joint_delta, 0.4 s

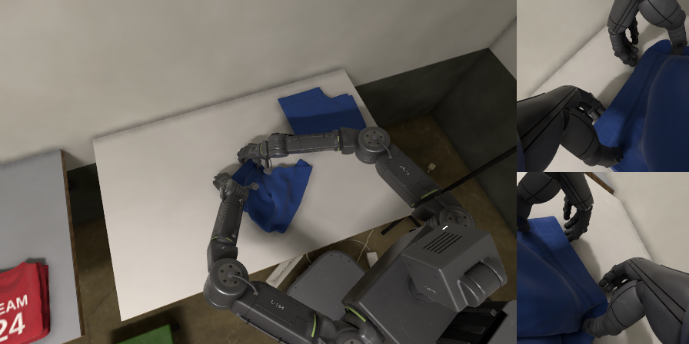R joints 85 16 -97 65 71 -47 30, 662 -13 18, 0 0 -100, 88 47 0, 49, tips 12 8 105, 17 70 105, 3 70 105, -11 71 102, -23 70 93. L joints 100 27 -123 82 70 -39 59, 642 111 14, -1 0 -100, -98 21 1, 51, tips 13 -7 104, 17 -71 105, 3 -71 105, -11 -72 102, -23 -70 93. Torso joints 616. Base. Camera 276 303 1080, 29 -27 -92, -67 -74 1

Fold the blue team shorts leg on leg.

R496497500494499504497499t500501499i500500500m500500500r500500500l500503499 L497499499498496503502501t500500500i500500500m500500500r500500500l499497499
